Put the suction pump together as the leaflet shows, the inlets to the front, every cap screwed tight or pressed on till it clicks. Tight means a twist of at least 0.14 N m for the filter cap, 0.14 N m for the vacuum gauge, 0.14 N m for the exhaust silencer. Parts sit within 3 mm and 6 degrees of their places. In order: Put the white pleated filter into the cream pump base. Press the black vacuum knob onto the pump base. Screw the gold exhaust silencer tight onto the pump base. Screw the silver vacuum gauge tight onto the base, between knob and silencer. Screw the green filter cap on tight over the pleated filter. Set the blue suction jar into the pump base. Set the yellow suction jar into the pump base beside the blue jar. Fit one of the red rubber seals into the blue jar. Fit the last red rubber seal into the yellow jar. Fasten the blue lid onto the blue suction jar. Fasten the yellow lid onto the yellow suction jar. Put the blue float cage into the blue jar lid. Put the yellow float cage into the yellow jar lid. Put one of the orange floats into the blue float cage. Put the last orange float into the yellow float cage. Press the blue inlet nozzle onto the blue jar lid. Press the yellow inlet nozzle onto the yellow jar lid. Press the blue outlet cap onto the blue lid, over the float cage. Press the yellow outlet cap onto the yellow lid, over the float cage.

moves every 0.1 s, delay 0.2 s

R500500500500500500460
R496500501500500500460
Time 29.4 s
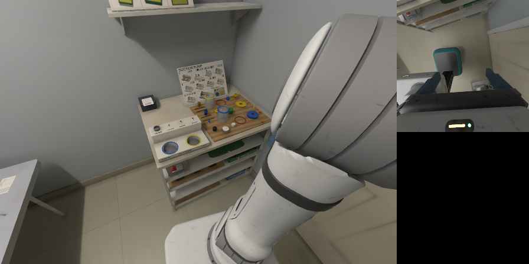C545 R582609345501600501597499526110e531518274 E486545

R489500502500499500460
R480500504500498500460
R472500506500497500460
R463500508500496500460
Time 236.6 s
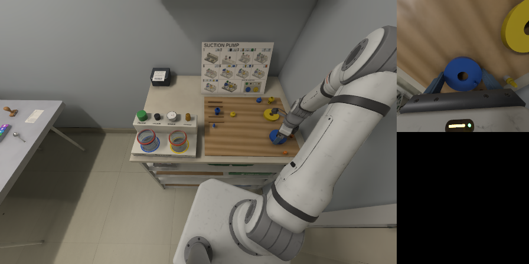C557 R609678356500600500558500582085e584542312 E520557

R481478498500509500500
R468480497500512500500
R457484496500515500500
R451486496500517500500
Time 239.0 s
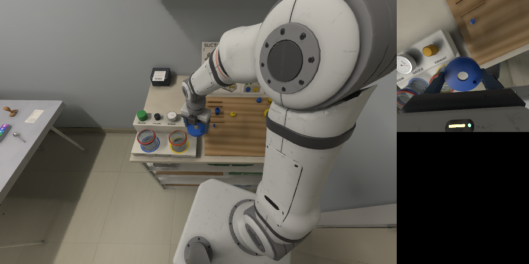C557 R493643345501600500590500457085e527522286 E520557

R447496497500517500500
R447497497500517501500
R448498496500517501500
R449499496500517501500
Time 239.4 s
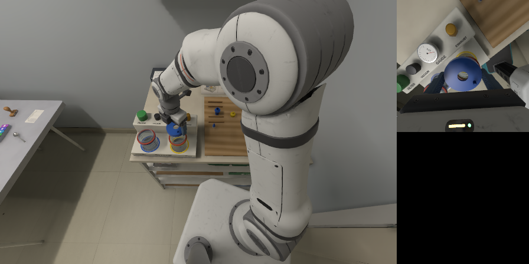C557 R473641343501600500578499437085e519525287 E520557

R452500496500516500500
R459500497500513500500
R466500498501511501500
R476500498501508501500
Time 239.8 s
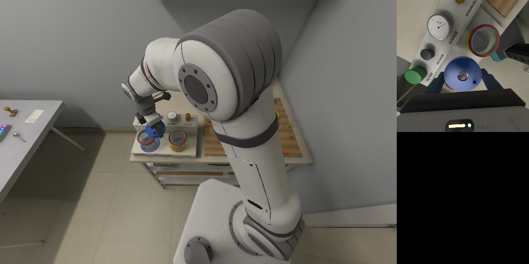C557 R451640341501600500559499420085e508530289 E520557

R485500499500505500500
R492500500
R498500500
hold
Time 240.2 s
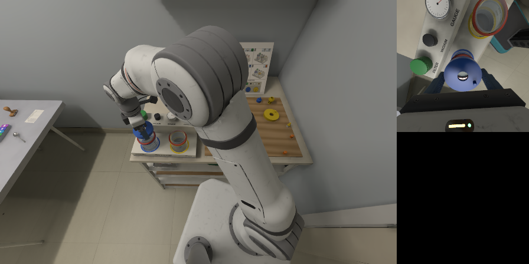C557 R439640340500600500549500413085e501534290 E520557

hold
hold
R499506500502500497500
R499512499504499494500
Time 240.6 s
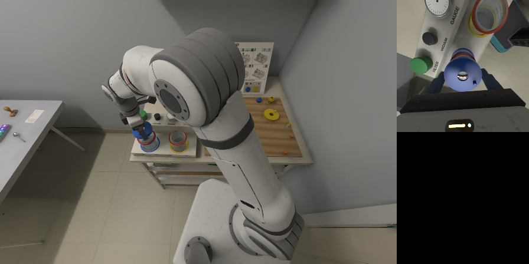C557 R439640340500600500549500413085e501535290 E520557

R498514498505499492500
R498513498504500492500
R499510499503500495500
R500507500
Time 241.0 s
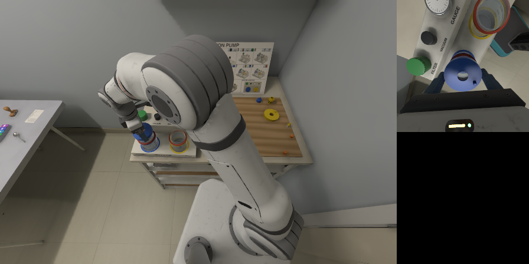C557 R438645340509599506549500413085e496538290 E520557

R501504500500500499500
R501503500
R501502501
R503501501
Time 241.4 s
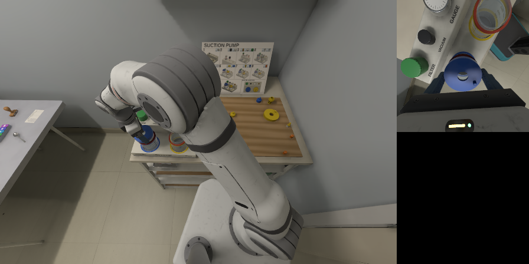C557 R438648340513599507549500413085e494540291 E520557

R503500502
R502500502500500501500
R502502501499500503500
R501503500497500506500
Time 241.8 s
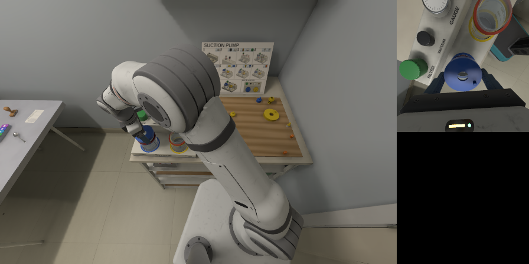C557 R439649340513599507549500413085e494539291 E520557

R500503500496500506500
R499502500497500506500
R499501499498500505500
R500500499498500504500
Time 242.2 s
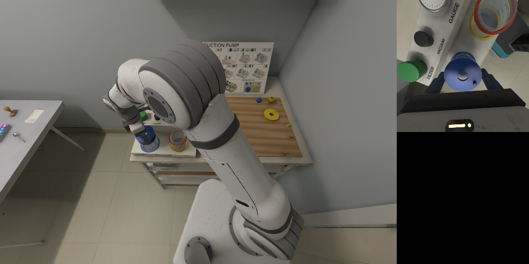C557 R439650340506600503549500413085e496539292 E520557

R500500500498500503500
R499500500
hold
hold
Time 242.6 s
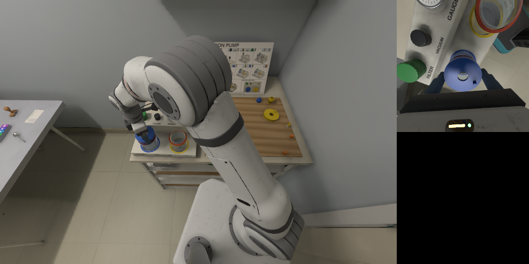C557 R439650340500600500549500413085e498538293 E520557

R500502500
R500504500
R500505500
R500505500
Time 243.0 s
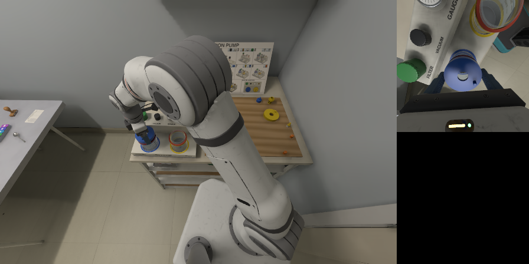C557 R439651340500600500549500413085e497538293 E520557

R501507500
R500509500
hold
hold
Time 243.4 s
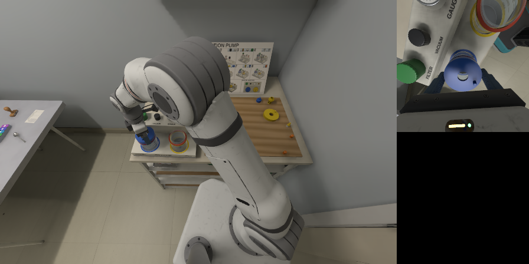C557 R439652341499600500549501413085e497538294 E520557

R500505500
R500502501499500499517
hold
R501502500
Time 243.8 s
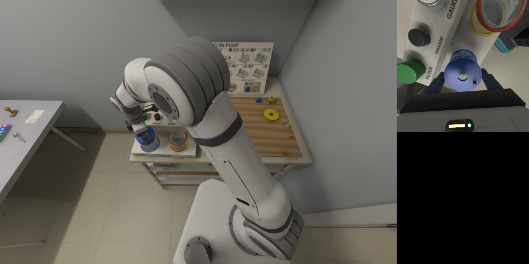C557 R438652341499600501549501413085e497538294 E520557

hold
hold
hold
hold
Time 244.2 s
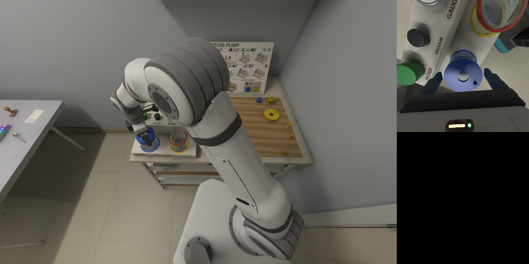C557 R439652340500600500549500413102e497539294 E520557

R500493500
R500485500
R503476501500498500500
R509472503500495500500
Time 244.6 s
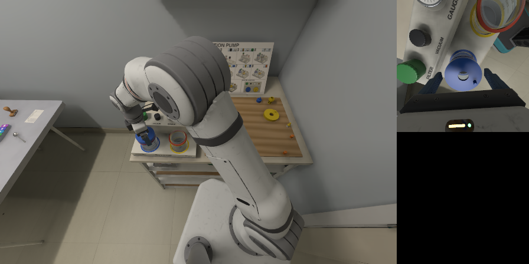C557 R439650340500600500549500413102e498538293 E520557

R524478507500490500500
R540488512500485500500
R548493515500483500500
R550495515500482500500
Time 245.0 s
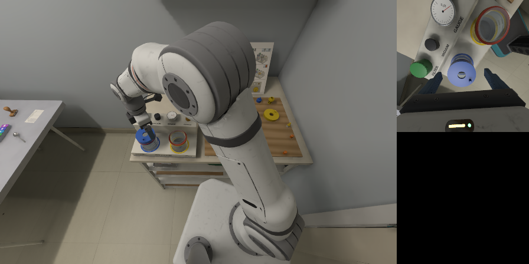C557 R446640343500600500559500419102e504533291 E520557

R551496514500482499500
R551496515500482499500
R551497515500482500500
R551498515500482500500
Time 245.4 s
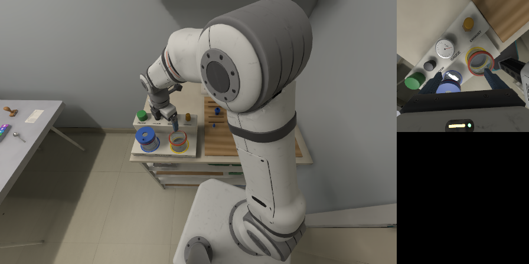C557 R468638350500600500578500438102e516528291 E520557

R550498515500482499500
R550498515500482499500
R550498516500482500500
R551498515500482500500
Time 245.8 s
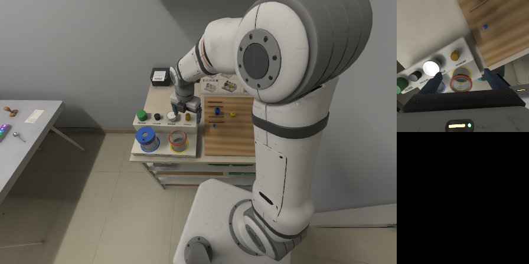C557 R491637357500600500592500462102e526524291 E520557

R551499515500481499500
R550499516500481499500
R550500516500482499500
R551500516500482500500
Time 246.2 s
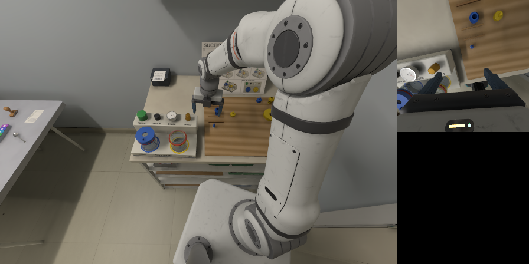C557 R516637365499600500600501493102e537523293 E520557

R551501515500482500500
R550503515500482499500
R550506515500482499500
R550508515500482500500
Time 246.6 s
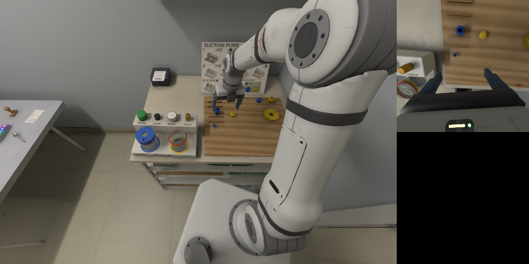C557 R538637371500600500598501520102e545524297 E520557

R549510515500482500500
R549513515501482499500
R548515515501482499500
R548517515500482500500
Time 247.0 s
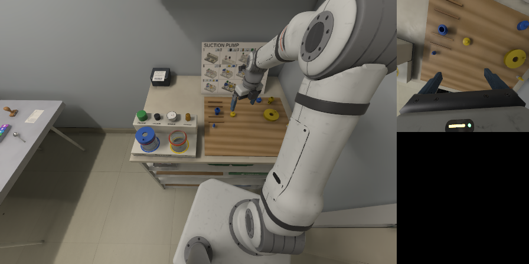C557 R560642378500600500589500546102e553528304 E520557

R547519515500482500500
R546521514501482499500
R545523514501481499500
R544525514500482500500
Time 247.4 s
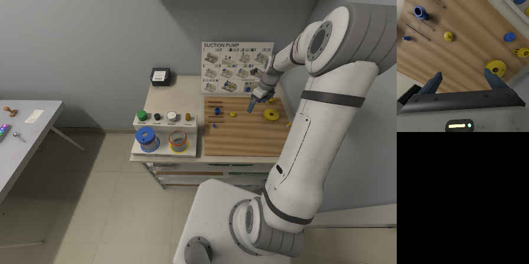C557 R578649384499600500575501566102e561534311 E520557

R543525513500483500500
R540524512501483500500
R534520510501485499500
R528517509500488499500
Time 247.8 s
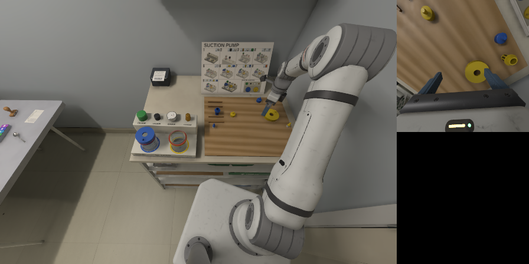C557 R597659390499600500555501584102e571544319 E520557

R520512507500492500500
R513507504501495500500
R507503501
hold
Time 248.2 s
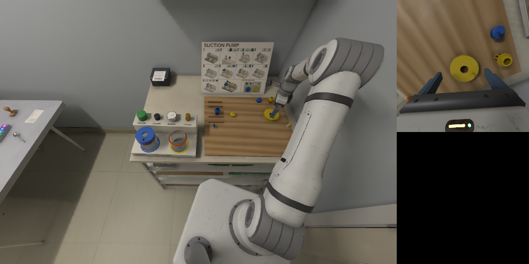C557 R608666394499600500541501591102e579552325 E520557

hold
hold
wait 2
R499505500
R499511500
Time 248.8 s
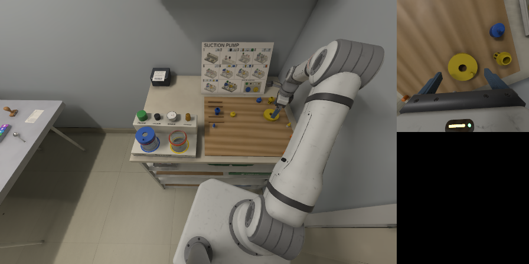C557 R609667394500600500540500592102e580553325 E520557

R500516500
R500517500
R500516500500499500500
R500514499
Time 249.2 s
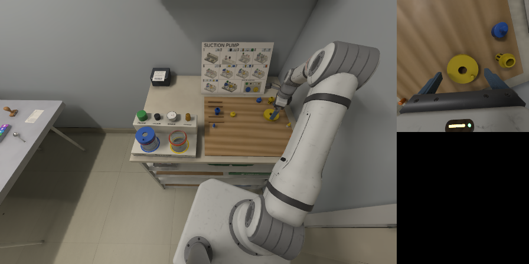C557 R609672394500600500540500592102e581556327 E520557

R500511499
R500508500
hold
hold
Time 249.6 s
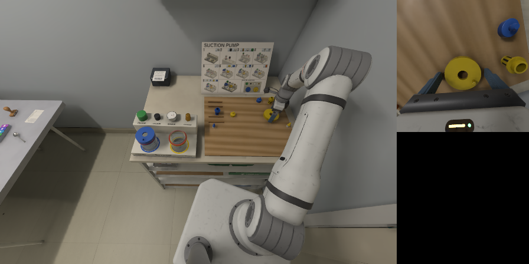C557 R609678394500600500539500592102e582559329 E520557

R500500500500500500460
R500500499500500500460
R500500499500500500460
R500500500500500500460
